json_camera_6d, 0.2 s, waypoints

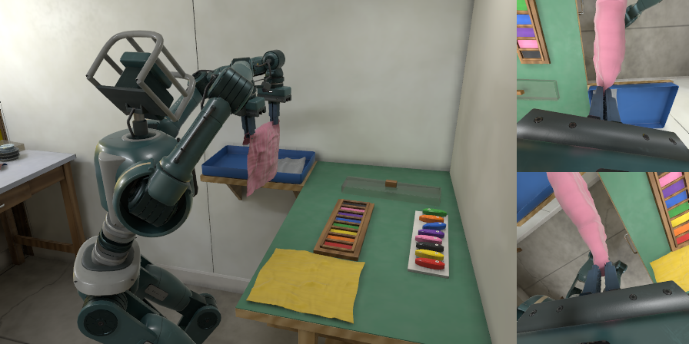R -27 -119 1350, 9 87 48, 81 21 -55, 8. L 56 -179 1502, 2 93 36, -83 -19 52, 3. Base. Camera 658, -3 -93 -36
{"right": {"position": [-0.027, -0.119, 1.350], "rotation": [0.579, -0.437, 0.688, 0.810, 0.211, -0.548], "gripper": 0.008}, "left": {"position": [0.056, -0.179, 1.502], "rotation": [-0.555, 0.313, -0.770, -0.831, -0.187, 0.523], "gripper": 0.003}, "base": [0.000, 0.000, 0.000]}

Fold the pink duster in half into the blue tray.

{"right": {"position": [-0.027, -0.119, 1.350], "rotation": [0.580, -0.437, 0.688, 0.809, 0.211, -0.548], "gripper": 0.005}, "left": {"position": [0.056, -0.179, 1.502], "rotation": [-0.555, 0.314, -0.770, -0.831, -0.187, 0.523], "gripper": 0.005}, "base": [0.000, 0.000, 0.000]}
